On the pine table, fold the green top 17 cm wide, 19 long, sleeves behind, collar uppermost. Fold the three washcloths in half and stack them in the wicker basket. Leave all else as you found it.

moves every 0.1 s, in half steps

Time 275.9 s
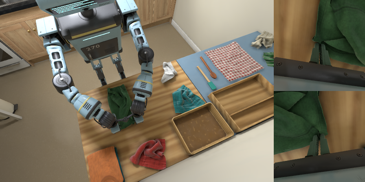C562 R458722298513599504537499407005e391646340 L485721307488599491463504593004e506650386

R497502503
hold
R500502500
hold
hold
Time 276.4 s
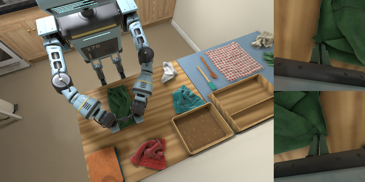C562 R458722298513599504537498407005e390646339 L485721307488599491463504593004e506650386

R501494496493502497500e486482492 L503498499495500496500
R503486493483504493500 L504490495488498493500e533480509
R503480493481504493500 L505482493483496493500
R503480493481502493500 L503478493481496494500
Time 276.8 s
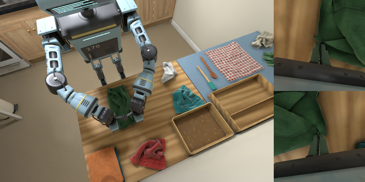C562 R458719297517598493535487407004e385641337 L485719306493598482462514591004e511647387

R506484485480502492500 L505484487479498494500
R510486476478504491500 L509488478478498491500
R511488472476504490500 L510490474478496491500
R510488474476504490500 L508488473478496491500
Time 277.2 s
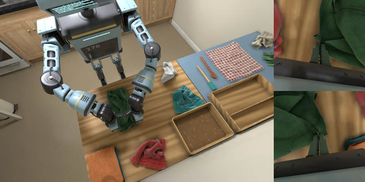C562 R460716292523594475531469410004e382637336 L487716302499594466461531587004e516644389

R509494478480502492500 L510492476480496492500
R508496480483502493500 L510496480483498493500
R506498479485502494500 L509498482485498494500
R508496480485502494500 L507498481485498494500
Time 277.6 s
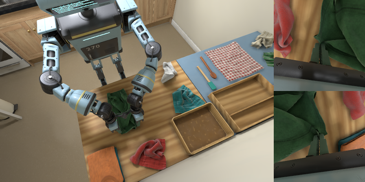C562 R462715288528589464527456414004e381636335 L489715297504589454462544581004e517644390

R507496481485502494500e504492501 L506498481485498494500
R507498483487502495500e506492502 L507498483487498495500
R504498489493502497500 L504498489
L501500496496500499500
